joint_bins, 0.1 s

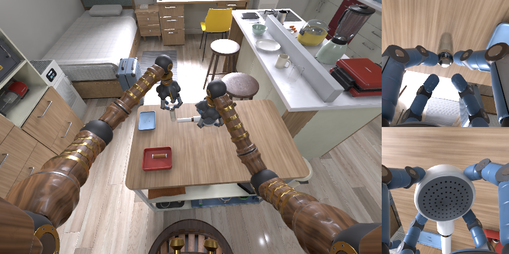R joints 15 29 -41 103 14 -109 -110, 717 -77 148, 27 3 -96, -75 63 -19, 87, tips 0 -55 178, 54 -3 178, 2 52 177, -52 0 178. L joints 24 55 -60 76 45 -100 9, 814 144 154, 8 -1 -100, -89 45 -8, 40, tips 0 31 176, 28 0 175, 0 -29 175, -28 0 175. Torso joints 404. Base. Head 2 53. Camera 112 3 861, 60 2 -80, 3 -100 0

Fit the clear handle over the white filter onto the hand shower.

128 128 128 128 128 128 128 94 128 128 128 128 128 128 128 128 128 128 128 128 126 127 128 121 127 131 125 59 128 134 131 137 128 132 128 120 133 118 128 132 128 128 128 128 128 128
